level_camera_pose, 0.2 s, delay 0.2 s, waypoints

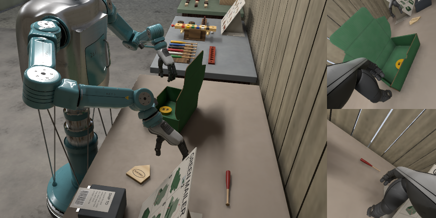R 42 655 749, 0 100 0, 88 0 -48, 77, tips 15 1 124, 21 93 125, 4 93 125. L 30 646 1330, -1 100 1, -68 -1 74, 40, tips 15 -19 124, 21 -75 126, 4 -74 125. Base. Camera 777, 1 53 85, 100 -3 0
R511664437500600500588500452077t500500500i500500500m500500500 L507662582499600501432499574040t500500500i500500500m500500500 B500500500

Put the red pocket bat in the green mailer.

R511664436500600500587500451076i500499500 L508662582499600501433498574040i501500500
